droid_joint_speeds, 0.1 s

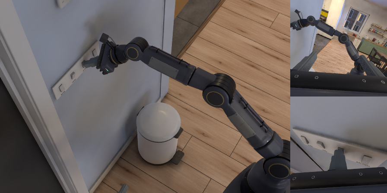R joints -11 58 -6 27 10 44 151, 820 -101 1115, 76 37 -53, 43 -90 0, 0. L joints -59 -15 -73 93 51 96 102, 344 237 1249, 12 -99 -7, -95 -13 28, 110. Torso joints 453. Camera 156 501 2263, 30 -44 -85, -83 -55 -1

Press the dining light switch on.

[0.00, -0.47, 0.05, 0.88, 0.03, -0.41, -0.13, 1.00, 0.02, -0.01, 0.03, 0.00, -0.01, 0.00, 0.01, 0.00, -0.001]
